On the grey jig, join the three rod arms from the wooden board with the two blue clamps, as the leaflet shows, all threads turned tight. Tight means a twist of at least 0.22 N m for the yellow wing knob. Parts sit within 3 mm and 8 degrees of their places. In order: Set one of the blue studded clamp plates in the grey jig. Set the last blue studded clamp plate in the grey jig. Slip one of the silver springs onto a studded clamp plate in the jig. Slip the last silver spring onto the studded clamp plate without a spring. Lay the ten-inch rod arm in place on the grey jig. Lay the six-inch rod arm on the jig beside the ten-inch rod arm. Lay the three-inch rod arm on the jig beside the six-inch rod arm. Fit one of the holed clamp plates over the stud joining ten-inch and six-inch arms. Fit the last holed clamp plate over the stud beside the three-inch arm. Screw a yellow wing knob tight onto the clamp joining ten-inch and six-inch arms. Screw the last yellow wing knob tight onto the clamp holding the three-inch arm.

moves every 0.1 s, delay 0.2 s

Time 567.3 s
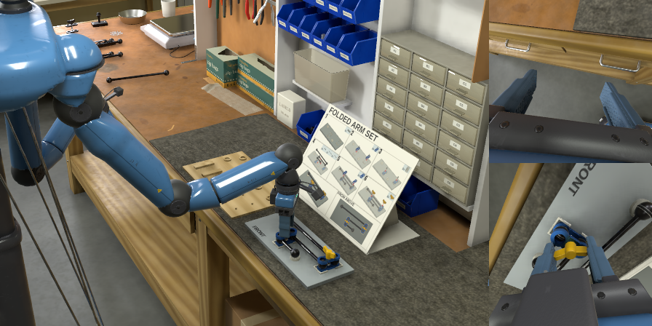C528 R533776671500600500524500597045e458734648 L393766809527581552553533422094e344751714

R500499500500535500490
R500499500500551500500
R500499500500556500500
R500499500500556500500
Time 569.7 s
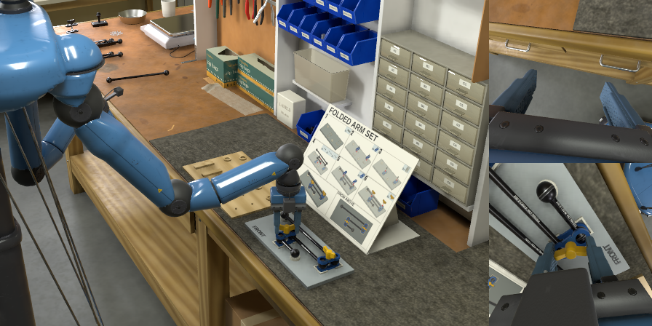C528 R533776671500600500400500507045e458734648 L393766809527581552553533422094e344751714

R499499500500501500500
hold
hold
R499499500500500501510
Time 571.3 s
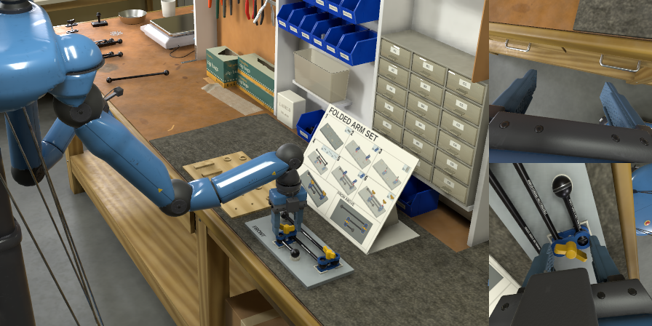C528 R533776671499600500409499459055e458734648 L393766809527581552553533422094e344751714

R500500500501444500500
R500500499500444500500
R500500500500444500500
R500500500500444500500
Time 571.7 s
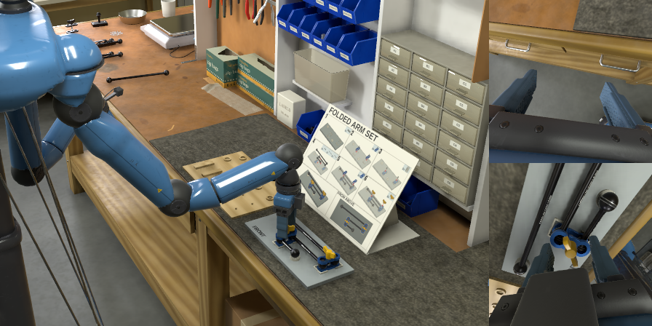C528 R533776671500600500472500404055e458734648 L393766809527581552553533422094e344751714

R500499500500444500500
R500499500500444500500
R500500500500445500500
R500500500500445500500
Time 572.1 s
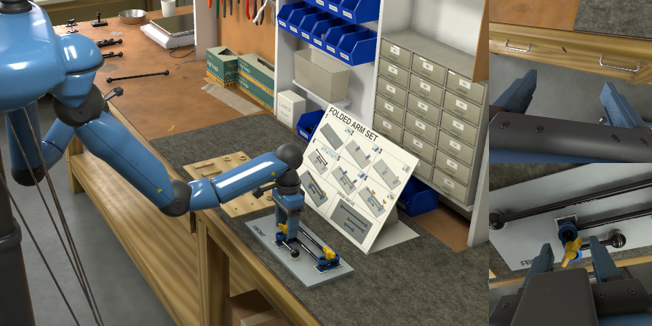C528 R533776671500600500563500422055e458734648 L393766809527581552553533422094e344751714

R500500500500444500500
R500499500500444500500
R500499500500444500500
R500500500500444500500
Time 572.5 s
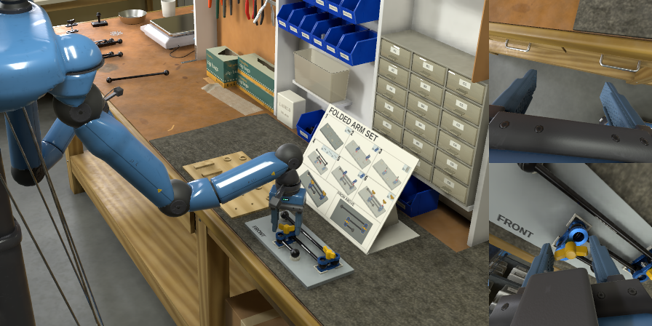C528 R533776671500600500599500486055e458734648 L393766809527581552553533422094e344751714

R499500500500444500500
R499500500501444500469
R500500500501444500500
R500499500500457500460
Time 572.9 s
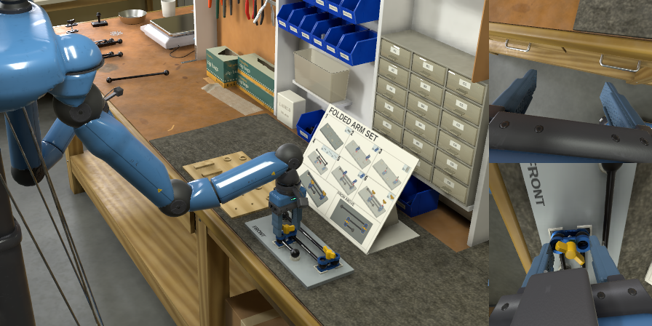C528 R533776671500600500568500573055e458734648 L393766809527581552553533422094e344751714

R500499500500480500460
R500500500500495500465
hold
hold
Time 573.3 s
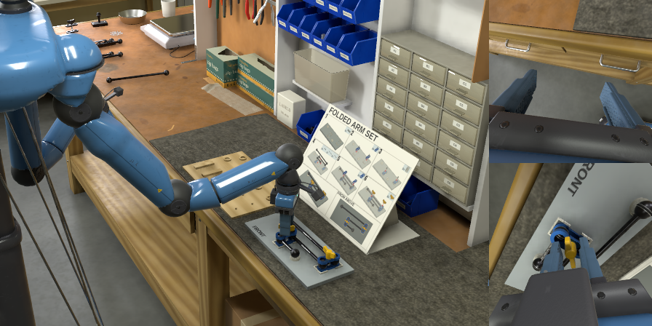C528 R533776671500600500525500597017e458734648 L393766809527581552553533422094e344751714

hold
R500500500500513500500
R500500500500536500500
R500500500500551499500
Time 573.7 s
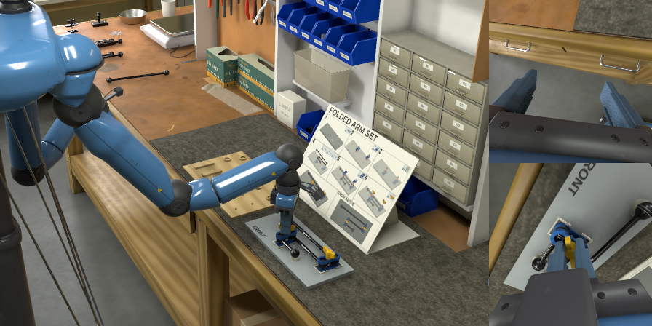C528 R533776671500600500532500595016e458734648 L393766809527581552553533422094e344751714

R500500500499555500500
R500500500499556500500
R500500499500556500500
R500500499500556500500
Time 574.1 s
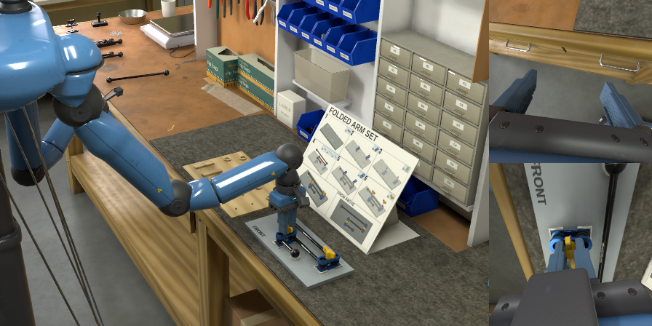C528 R533776671500600500591500542016e458734648 L393766809527581552553533422094e344751714

R500500499500556500500
R499500500499556500500
R499500500499556500500
R499500500500556501500
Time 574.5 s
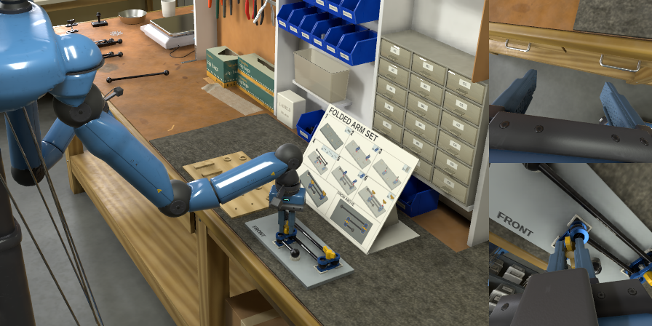C528 R533776671501600500591499459016e458735648 L393766809527581552553533422094e344751714

R499500499500556501500
R499500499500556501500
R499500500500556500500
R499500500500556500500
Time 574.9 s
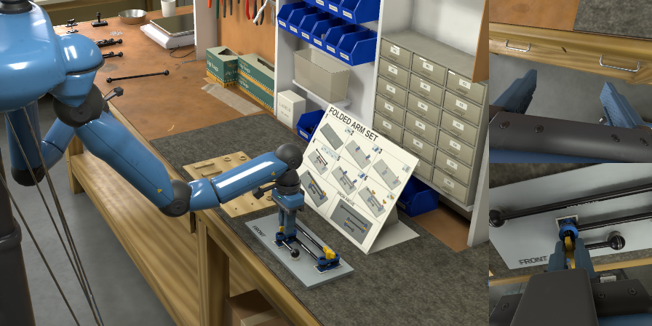C528 R533776671500600500539500408016e458734648 L393766809527581552553533422094e344751714

R499500500500556501500
R499500500500557501500
R499500500500556501500
R499500500500556500500
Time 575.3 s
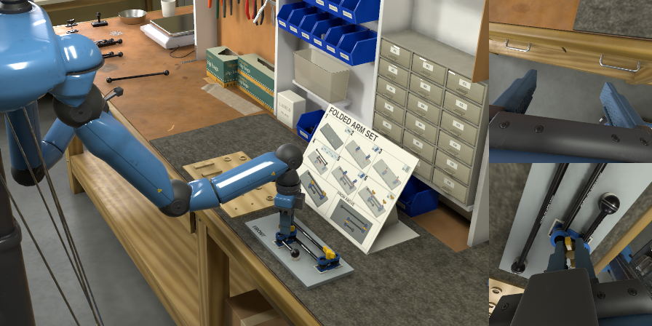C528 R533776671500600500456500410016e458734648 L393766809527581552553533422094e344751714

R499500500500556500500
R499500500500556501500
R500500500500556501500
R499500500500543500500
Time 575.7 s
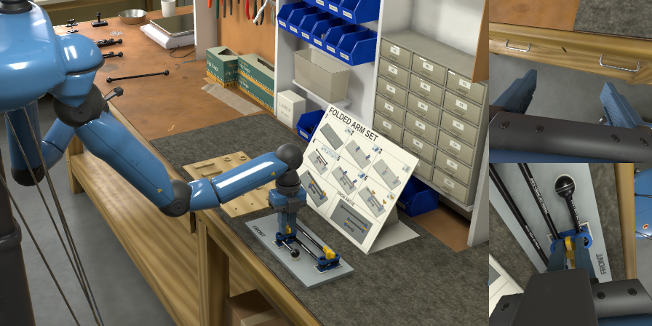C528 R533776671500600500403500475016e458734648 L393766809527581552553533422094e344751714

R499500500500521500500
hold
hold
R500500500500500500539
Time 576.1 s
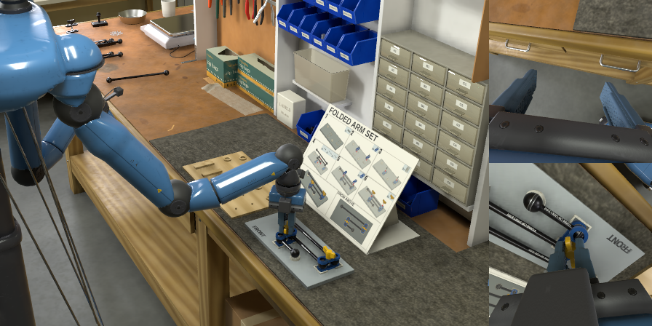C528 R533776671500600500403500525016e458734648 L393766809527581552553533422094e344751714

hold
hold
hold
hold
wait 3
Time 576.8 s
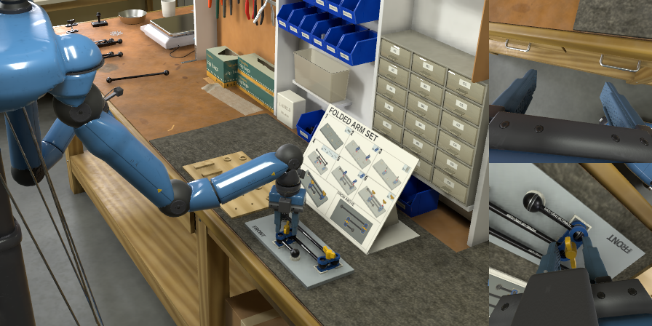C528 R533776671500600500403500525050e458734648 L393766809527581552553533422094e344751714

R500499500500496500500
R500499500500476500500
R500500500500455500500
R499500500500446500500
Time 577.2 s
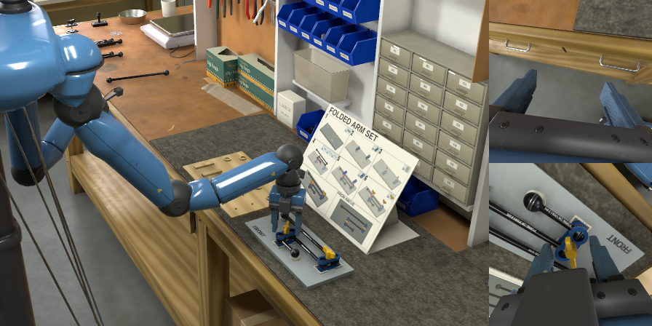C528 R533776671500600500402500518055e458734648 L393766809527581552553533422094e344751714

R499500500500444500500
R500499500500444500500
R500499500500444501500
R500500500500444501500
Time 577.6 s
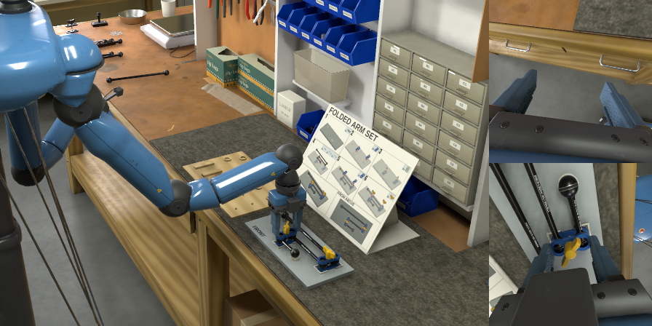C528 R533776671500600500420500440055e458734648 L393766809527581552553533422094e344751714

R500500500500444500500
R500500500500444500500
R500500500500444500500
R500499500500444500500
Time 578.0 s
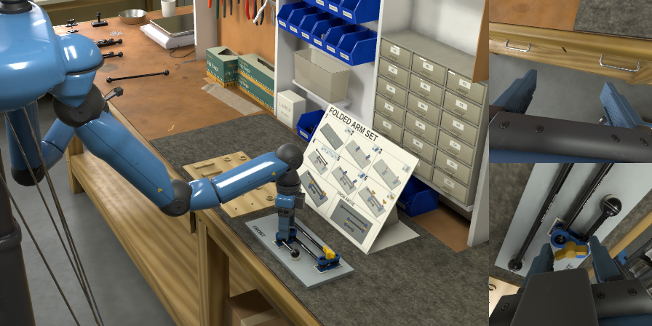C528 R533776671500600499493499400055e458734648 L393766809527581552553533422094e344751714

R500499500500444500500
R500500500500444500500
R500500500500444500500
R500500500500444500500
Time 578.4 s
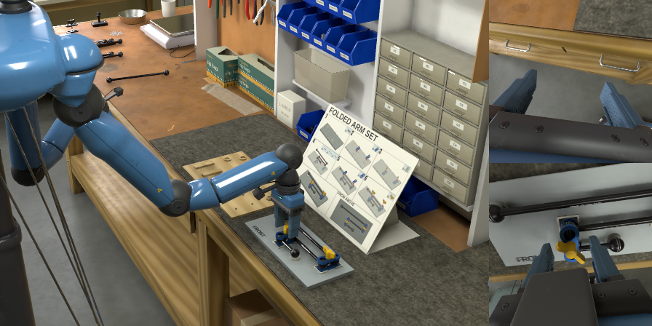C528 R533776671500600499563499422055e458734648 L393766809527581552553533422094e344751714

R500500500500444500500
R499500500500445500500
R499499500500444500500
R500499500500444500500
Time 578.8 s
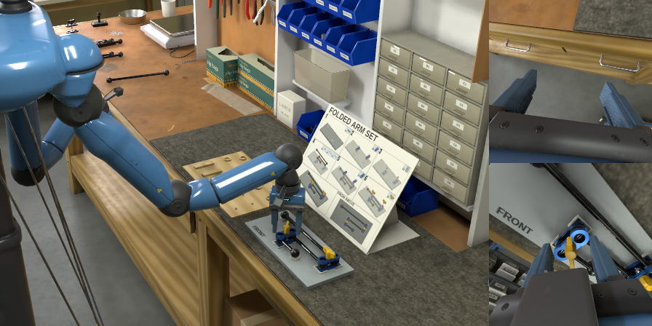C528 R533776671501600500600499497055e458734648 L393766809527581552553533422094e344751714

R500500500500445500500
R500500500500444501500
R500500500500448501460
R500499500501468500460
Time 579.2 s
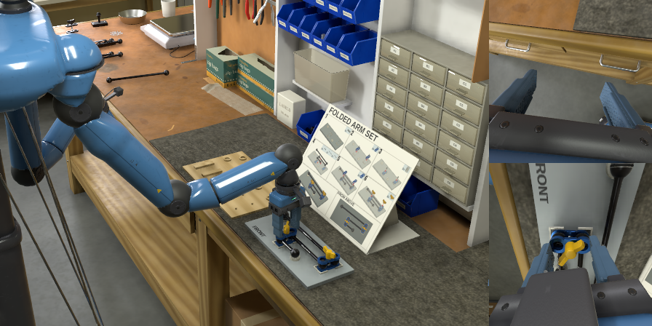C528 R533776671500600500560500580055e458734648 L393766809527581552553533422094e344751714

R500500499500489500460
R500500499
hold
R499499500500500500490
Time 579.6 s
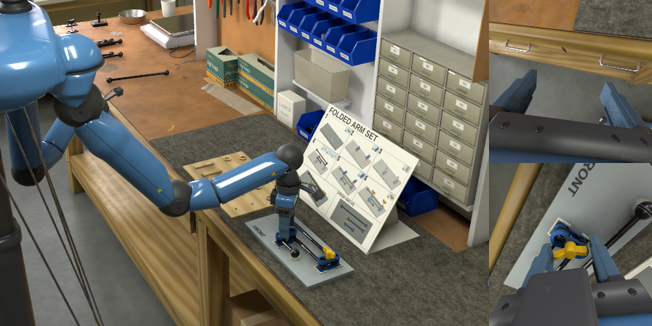C528 R533776671500600500524500597048e458734648 L393766809527581552553533422094e344751714

R499499500501504500490
R499499500500524500490
R499499500500545500500
R500500500500554500500
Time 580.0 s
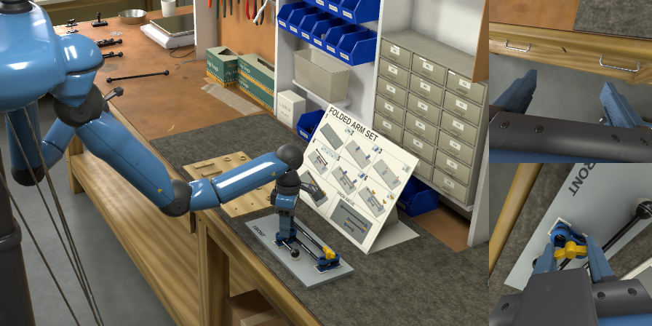C528 R533776671500600500527500596045e458734648 L393766809527581552553533422094e344751714

R500500500500556500500
R500500500500556500500
R500500500500556500500
R500499500499556500500
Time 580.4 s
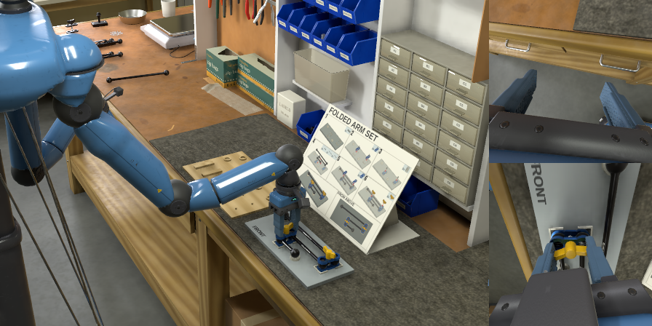C528 R533776671500600500591500542045e458734648 L393766809527581552553533422094e344751714

R500499500499556500500
R500499500500556500500
R500500500500556500500
R500500500500556500500
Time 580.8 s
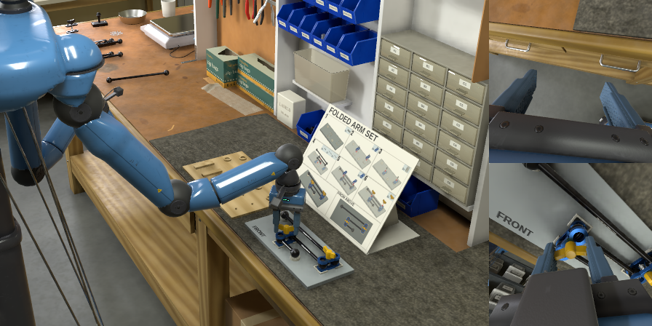C528 R533776671500600500595500469045e458734648 L393766809527581552553533422094e344751714

R500500500500556500500
R500500500500556500500
R500500500500556500500
R500500500500556500500
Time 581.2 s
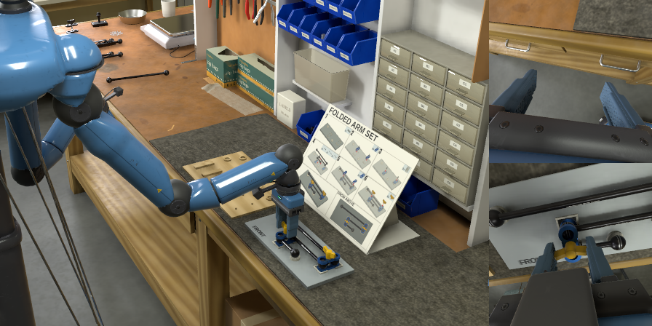C528 R533776671500600500529500404045e458734648 L393766809527581552553533422094e344751714

R500500500500556500500
R500500500500556500500
R500500500500557500500
R500500500500557501500
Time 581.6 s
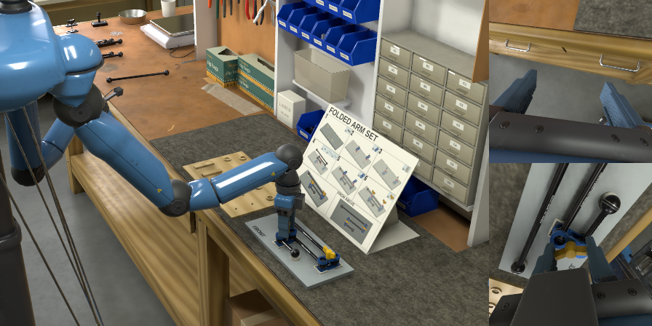C528 R533776671500600500447500415045e458734648 L393766809527581552553533422094e344751714

R499500500500556501500
R499500499500556500500
R499500499500552500500
R500500500500532500500
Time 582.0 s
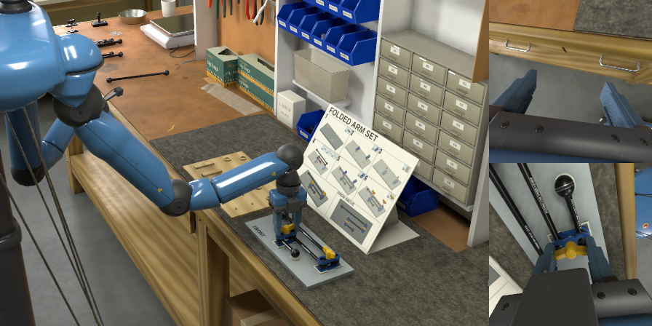C528 R533776671500600500403500475045e458734648 L393766809527581552553533422094e344751714

R500499500500511500500
hold
hold
hold
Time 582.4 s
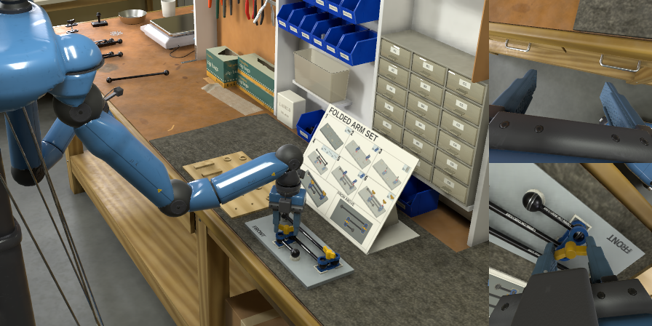C528 R533776671500600500403500525045e458734648 L393766809527581552553533422094e344751714

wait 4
R500498500500500500510
hold
hold
hold
R499500500500487500500
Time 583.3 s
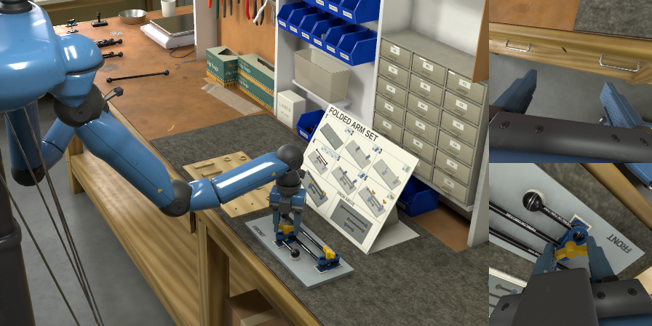C528 R533776671500600500403500525053e458734648 L393766809527581552553533422094e344751714

R500500500500465500500
R500500500500449500500
R500500500500444500500
R499500499500444500500
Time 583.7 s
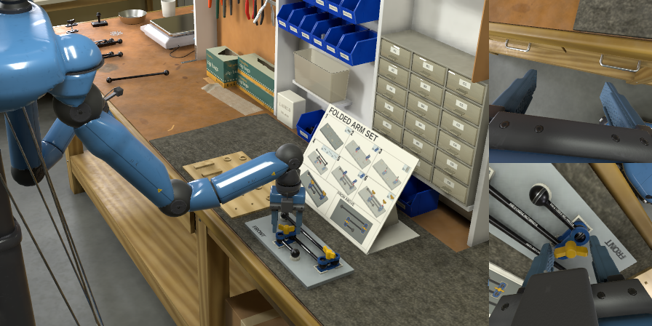C528 R533776671500600500401500490055e458734648 L393766809527581552553533422094e344751714

R499500499500445500500
R500500500500444500500
R500500500500444500500
R500499500500444500500
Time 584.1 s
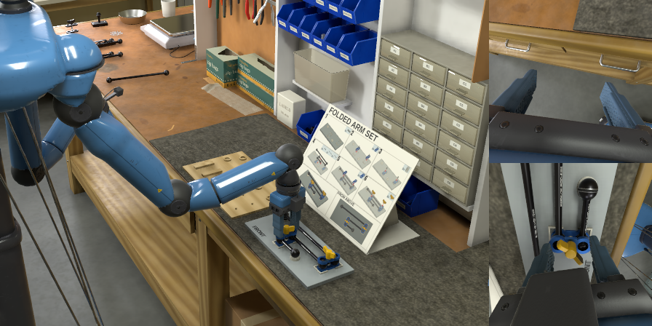C528 R533776671500600500434500425055e458734648 L393766809527581552553533422094e344751714

R500499500500444500500
R500500500500444500500
R500500500500444500500
R500500500500444500500
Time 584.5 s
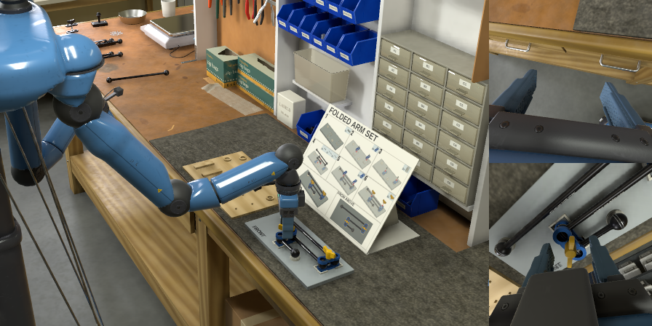C528 R533776671500600500525500403055e458734648 L393766809527581552553533422094e344751714

R500499500500444500500
R500500500500444500500
R500500500500444500500
R500500500500444500500
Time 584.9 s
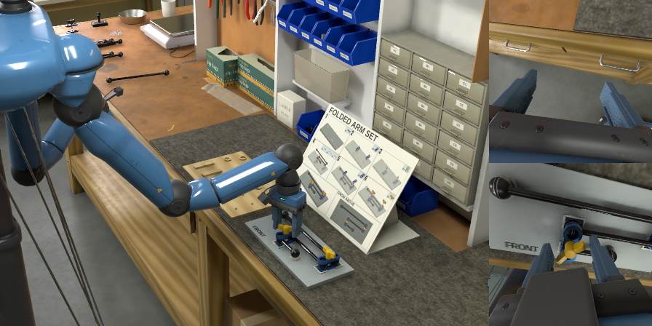C528 R533776671500600500584500446055e458734648 L393766809527581552553533422094e344751714

R500499500500445500500
R500499500500445500500
R500500500500444500500
R499500500500444500469
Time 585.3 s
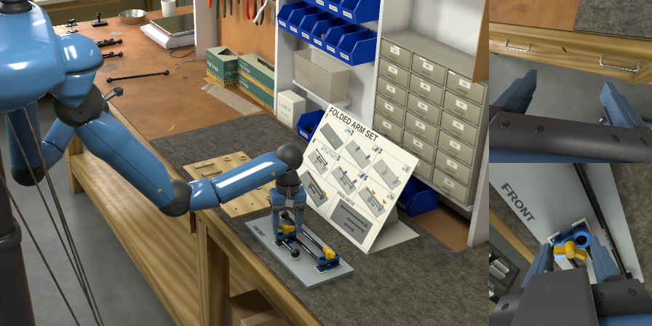C528 R533776671500600500593500538055e458734648 L393766809527581552553533422094e344751714

R499499500500444500500
R500500500500457500460
R500500500501479500460
R500500500501495500460
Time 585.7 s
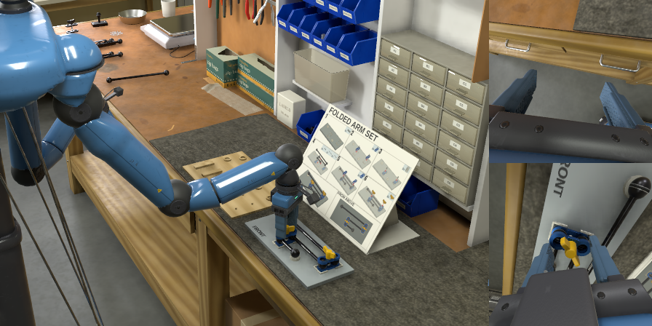C528 R533776671500600500534500594055e458734648 L393766809527581552553533422094e344751714

R500500500500500500464
hold
R500499500
hold
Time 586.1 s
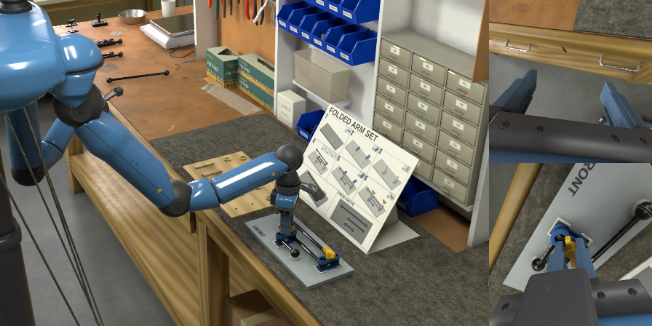C528 R533776671500600501524499597017e458734648 L393766809527581552553533422094e344751714

hold
R500499500500511500500
R500499500500532500500
R500499500500545500500
R500499500500549500500
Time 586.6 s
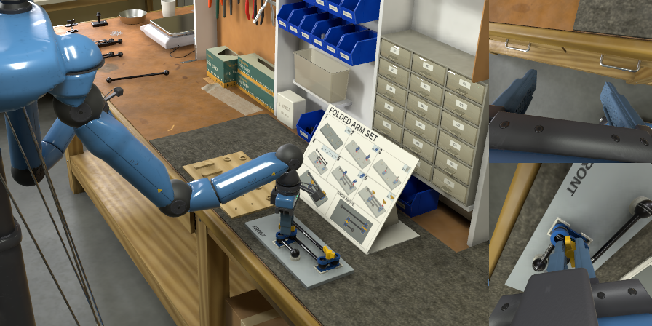C528 R533776671500600500537500593016e458734648 L393766809527581552553533422094e344751714

R500499500500550500500
R500500500499550500500
R500500500499549500500
R500500499500549500500
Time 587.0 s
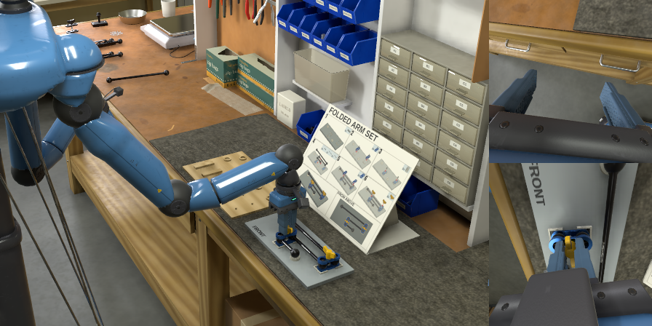C528 R533776671500600500591500542016e458734648 L393766809527581552553533422094e344751714

R500500499500550500500
R500500500500550500500
R500500500500550500500
R500500500500550500500
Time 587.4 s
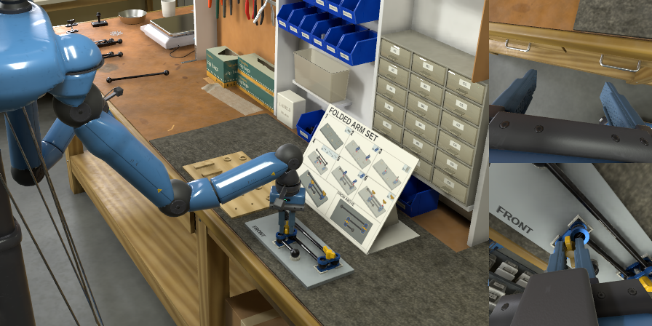C528 R533776671500600500597500478016e458734648 L393766809527581552553533422094e344751714

R500500500500550500500
R500500500500550500500
R500500499500550500500
R500500499500550500500
